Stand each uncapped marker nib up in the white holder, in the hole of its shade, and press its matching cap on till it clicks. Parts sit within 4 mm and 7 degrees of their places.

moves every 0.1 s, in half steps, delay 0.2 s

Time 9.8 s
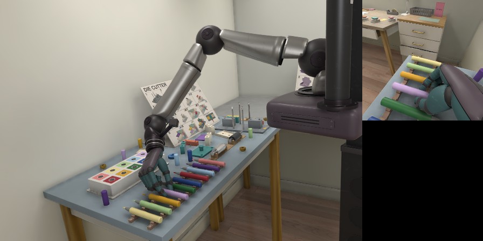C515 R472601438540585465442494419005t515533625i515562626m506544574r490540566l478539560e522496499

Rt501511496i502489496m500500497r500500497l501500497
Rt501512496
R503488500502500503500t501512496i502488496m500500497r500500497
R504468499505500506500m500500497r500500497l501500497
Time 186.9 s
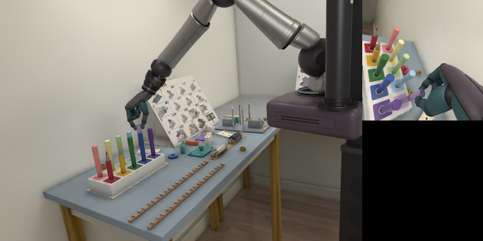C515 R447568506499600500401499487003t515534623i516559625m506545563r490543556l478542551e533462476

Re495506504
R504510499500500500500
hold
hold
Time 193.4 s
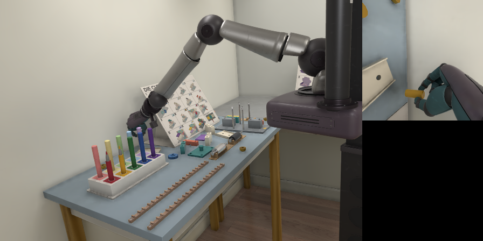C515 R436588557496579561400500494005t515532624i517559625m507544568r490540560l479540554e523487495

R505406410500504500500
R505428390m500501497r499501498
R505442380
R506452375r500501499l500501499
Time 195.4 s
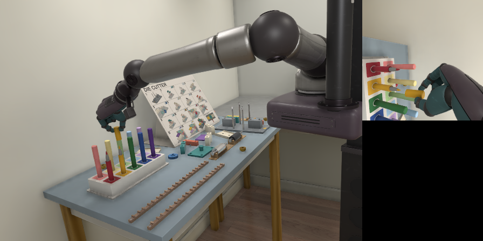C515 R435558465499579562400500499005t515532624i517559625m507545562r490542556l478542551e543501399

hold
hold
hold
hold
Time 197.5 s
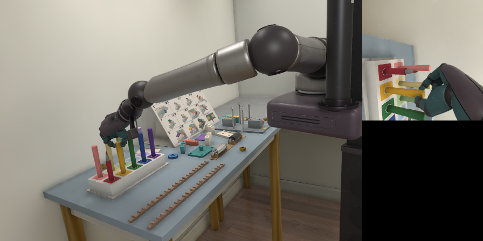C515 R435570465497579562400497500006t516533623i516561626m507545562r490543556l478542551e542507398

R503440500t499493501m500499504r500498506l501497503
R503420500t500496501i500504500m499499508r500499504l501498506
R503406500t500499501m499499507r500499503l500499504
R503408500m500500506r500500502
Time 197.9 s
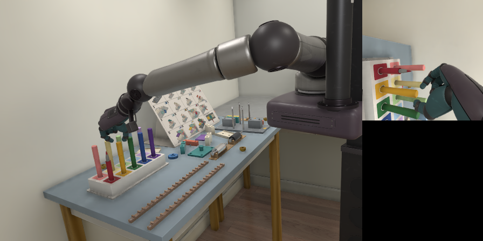C515 R435564465497579562400497499016t515525624i516569625m507544566r490541560l479539554e542505398

R503422500m500499503r500500502l500500502
R501442502m500500502r500500502e502484503
R501466502r500500502l501500502e501494502
Rm500501501r500500502l501500502
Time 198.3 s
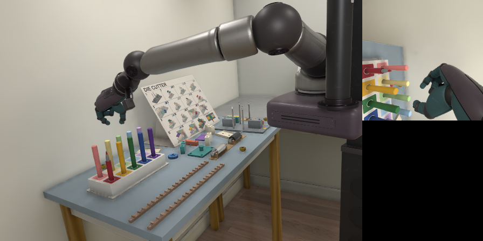C515 R435549465497579562400497499016t515525625i515569625m506543573r490541562l478539557e544497399

R503494500r500500502
hold
Rr500499501
Rr500499501
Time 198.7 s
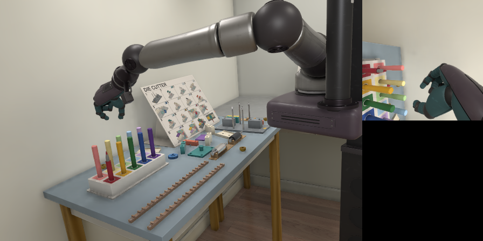C515 R435546465497579562400497499017t515525625i515569625m506543574r490541565l479539560e544496399

B501497500
B504486500
B508472500
B512458500
B515449499
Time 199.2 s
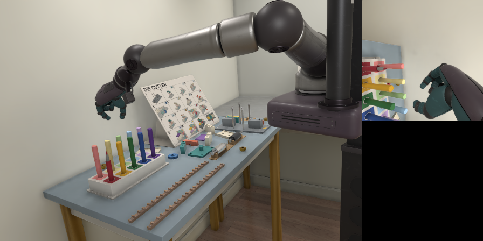C515 R437546468497578562400497499017t515525625i515569625m506544574r490540566l479539560e546496401

B516444499
B516444500
B515448500
B513456500
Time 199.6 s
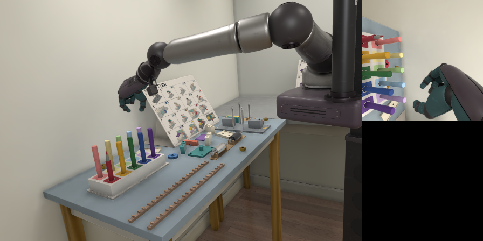C515 R451546487497579562400497500017t515525625i515569625m506544574r490540566l479539560e558495418

B509467499
B505482500
hold
hold
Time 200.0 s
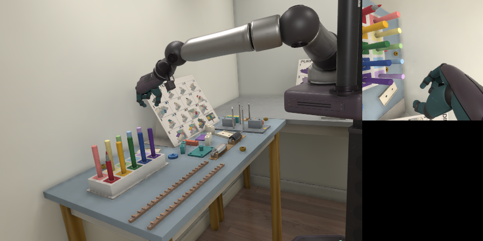C515 R462546502497579561400497500017t515525625i515569625m506544574r490540566l479539560e570496435

hold
hold
hold
hold
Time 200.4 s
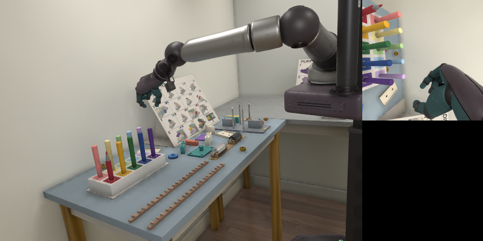C515 R461546501497579562400497500017t515525625i515569625m506544574r490540566l479539560e571496435

hold
hold
R514498519497504502500t500499500i500501500
R528496539493508507500
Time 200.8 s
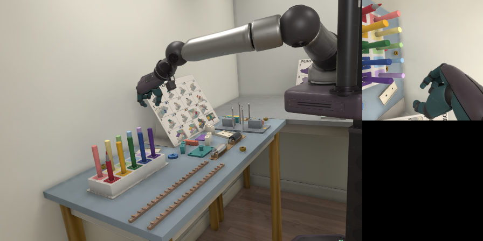C515 R462546502497579562400497500017t515525625i515569625m506544574r490540566l479539560e571496435

R549494568488514511500
R561494589483518514500e510444517
R573494605480522517500e507430530
R579494613478524518500
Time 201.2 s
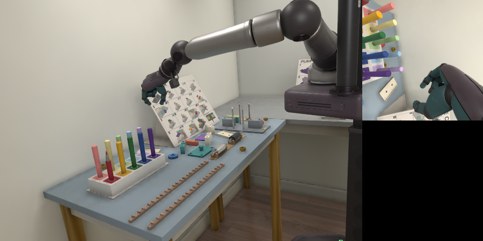C515 R467546509497581558400493505018t515524625i515570626m506544574r490540566l479539560e572492436

R581494616478526518500
R582494618478526518500
R581496619478526518500e508372617
R580500618478524518500e519356664
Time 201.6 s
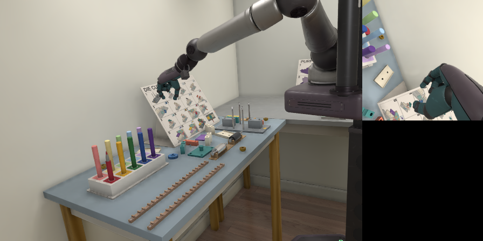C515 R480545527495588548403484520018t515524625i515570626m506544574r490540566l479539560e573477443

R570502600482522516500e534360695
R557498580487518512500e543388691
R547494562490514510500e543424656
R544494557490512510500e536452622
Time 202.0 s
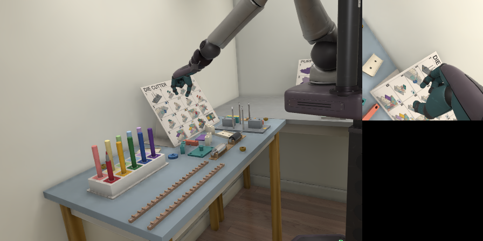C515 R492546546492592538410477536018t515524625i515570626m506544574r490540566l479539560e576453469

R550498570488514514500e535466613
R559500588484518516500e540472617
R566502603481522518500
R572502611478524518500
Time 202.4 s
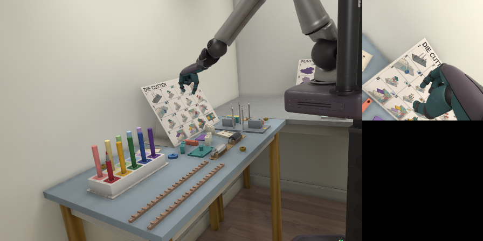C515 R500546557489594533415474545018t515524625i515570626m506544574r490540566l479539560e584442494

R574504614477524519500
R576506616477524519500
R577508617478526521500
R576510620480526520500
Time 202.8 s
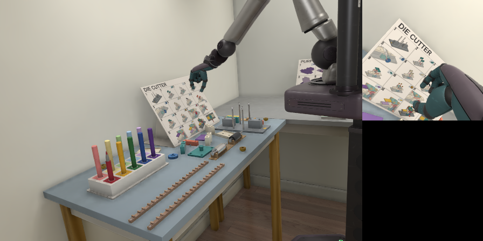C515 R511546575483596523425472559018t515524625i515570626m506544574r490540566l479539560e592439513

R578512622478526521500
R576514623478526521500
R579516623478526521500
R576516623478528521500
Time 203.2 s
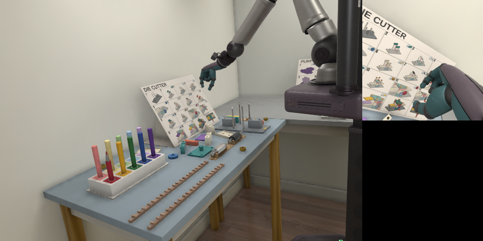C515 R524549594474596514438472573018t515524625i515570626m506544574r490540566l479539560e602441531

R576520623478528521500
R572522623476528522500
R570524625475528520500
R564528627476528522500
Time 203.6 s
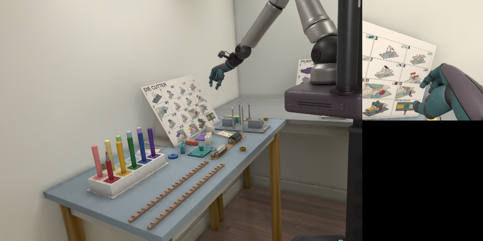C515 R536552615464593506454476585018t515524625i515570626m506544574r490540566l479539560e615447548

R551534626476528522500
R537542626476528522500
R513552621478526521500
R486562614480524520500
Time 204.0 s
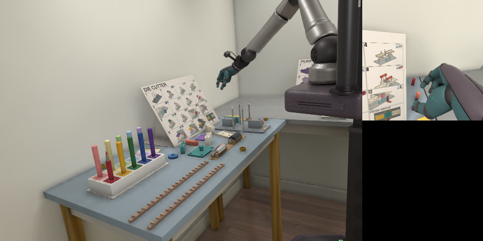C515 R545557636453588500471485594018t515524625i515570626m506544574r490540566l479539560e628458563

R457570598482522516500
R430574580487518512500
R412574563490516510500
R409576551493512507500
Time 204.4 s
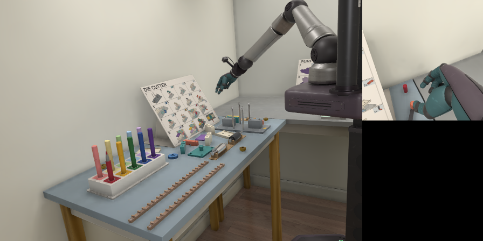C515 R543567655443582496486495599018t515524625i515570626m506544574r490540566l479539560e627474575

R414576542495510506500
R424576535496506505500
R437568526
R453556517
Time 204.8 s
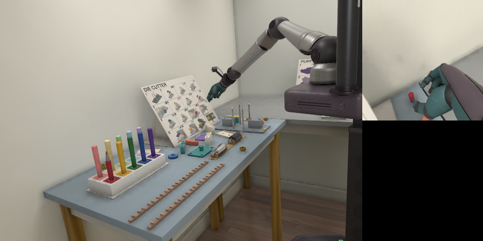C515 R528581665439579496493500600018t515524625i515570626m506544574r490540566l479539560e611490582

R470538509
R484520504
hold
hold
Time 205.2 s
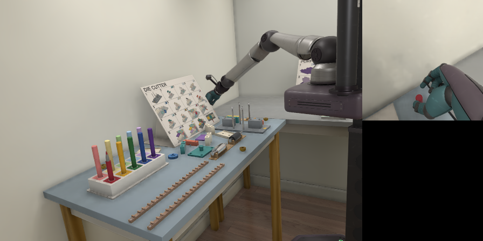C515 R520590668438579496493500600018t515524625i515570626m506544574r490540566l479539560e602503583

R502498499
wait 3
R500498497
hold
hold
R500498497500496497500
R500500497501492492500
R499502498502486489500
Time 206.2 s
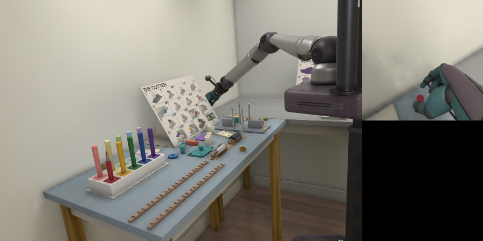C515 R520591668438579496493500600018t515524625i515570626m506544574r490540566l479539560e601505583

R498504497502484486500
R499508498502482486500
R498512497502482486500
R499522498
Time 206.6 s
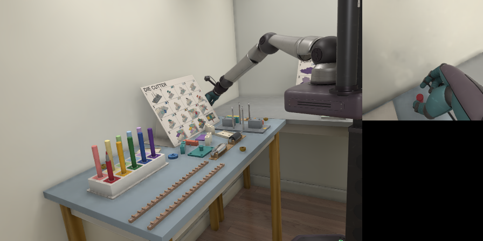C515 R519591668443582493487500599018t515524625i515570626m506544574r490540566l479539560e600506583

R500526497501492494500
R500520497
hold
R502502499
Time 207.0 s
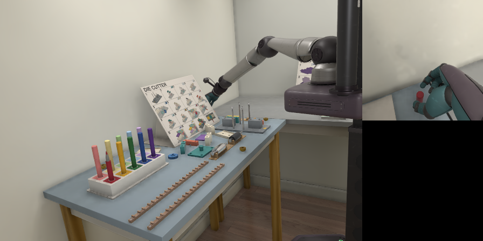C515 R519595668449586489479500598018t515524625i515570626m506544574r490540566l479539560e598510583

hold
hold
hold
Rt500506500i500495500
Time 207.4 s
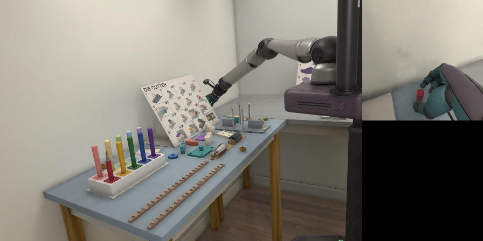C515 R519597668450586489478500598018t515524625i515570626m506544574r490540566l479539560e598512583

hold
Rt500506500i500495500
Rt500505500i500495500
Rt500504500i500495500
Rt500505500i500494500
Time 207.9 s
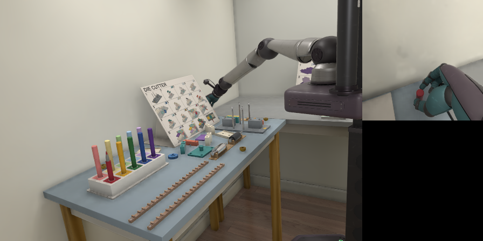C515 R519597668450586489478500598010t515529625i516566626m506544574r490540566l479539560e598512583

Rt499505500i500494500
Rt500504499i501496499
Rt500508497i501492497m500500498r500501498l500501498
Rt501512495i502488495m500500497r500500497l501500497
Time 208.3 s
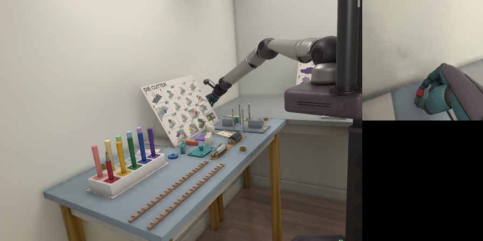C515 R519597668450586489478500598005t515532625i515562626m506544574r490540566l479539560e598512583

R505488496t501512496
R511468495t501513496m500500497r500500497l501500497
R525440490i502489497m500500497r500500497
R538416485m500500497l500500498
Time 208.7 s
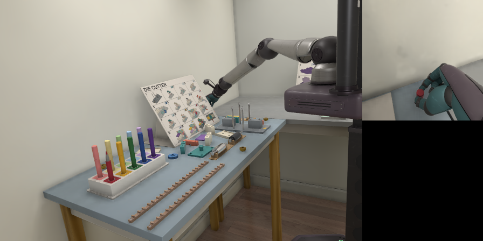C515 R519596668450586489478500598004t515533624i516560625m506544572r490540563l479539557e598511583

R557402476500498500500m500500497r500500497l500500498
R573398465500494500500
R585404454500492500500m500500497r500501497l500501498
R592410446500490500500
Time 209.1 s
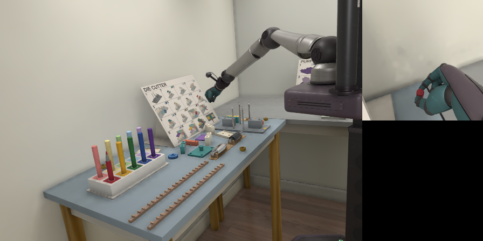C515 R525585666450586489478500598004t515534624i516561626m507544568r490540560l479539555e604498582

R588418434498488501500m500500497r500501498l500501498
R579420421498484501500
R557426405498482501500
R532434391499478498500m500501498r500501499l500501499
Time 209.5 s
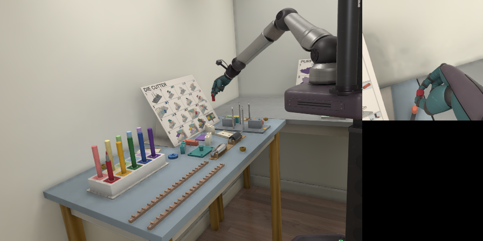C515 R539569657450586487474499597004t515534624i516561626m507544565r490541558l479540553e621480578

R504444379499476498500
R482454372499476498500
R467462371500476500500r499501499
R453468373498476501500
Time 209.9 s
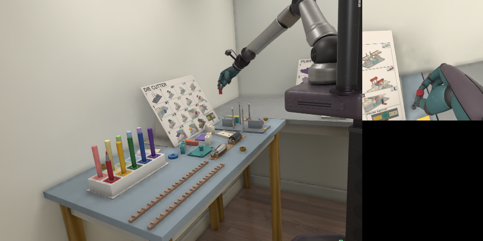C515 R546558640452586481463500593004t515534624i516561626m507545563r490542556l478541551e634467570

R446474376498476501500
R441478377500476500500
R438480377500476500500
R436480376500476500500
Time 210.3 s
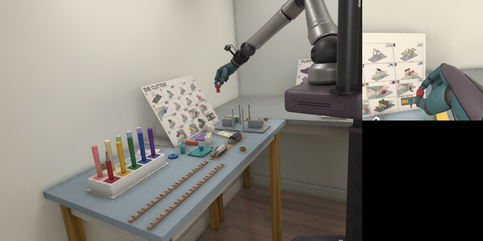C515 R539552619455586475451500587004t515534624i516561626m507545563r490542556l478542551e636460563

R437480378500478500500
R437482378500478500500
R435484379500478500500
R435486379498478501500
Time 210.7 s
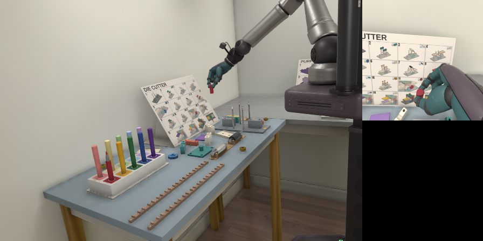C515 R528549598459586469439500580004t515534624i516561626m507545563r490542556l478542551e631454559

R434486380498480501500
R434488380498480501500
R434490380500480500500
R431492380500480500500
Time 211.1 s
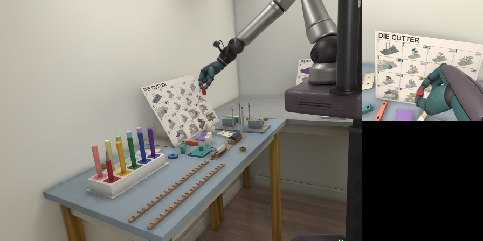C515 R517546577463586464430500571004t515534624i516561626m507545563r490542556l478542551e624451555

R431494380500482500500
R432496381500482500500t502512497i502488496r500501500
R430496383500482500500
R430498383500482500500
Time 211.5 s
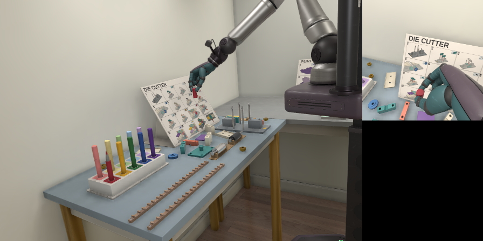C515 R504545557468586460422500563004t515534624i516561626m507545563r490542556l478542551e613448550

R429500384500484500500
R429500384501484502500
R429502384501484502500
R427504385500484503500
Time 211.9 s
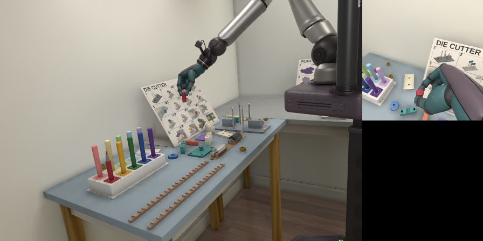C515 R492545537472586457416500554004t516534625i516560626m507545563r490543556l478542551e600447543

R427506385498484501500
R427508385500486500500
R427506385500486500500
R426508383500486500500
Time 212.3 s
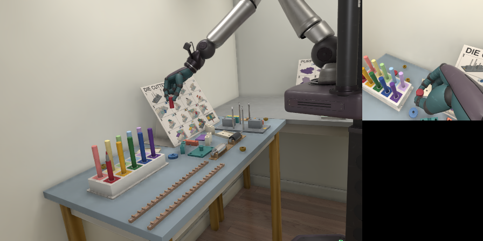C515 R479546517476586454411500546004t516534625i516560626m507545563r490543556l478542551e586449535

R426506386501486502500
R426508386501486502500
R427506385501484502500
R427506385500484500500
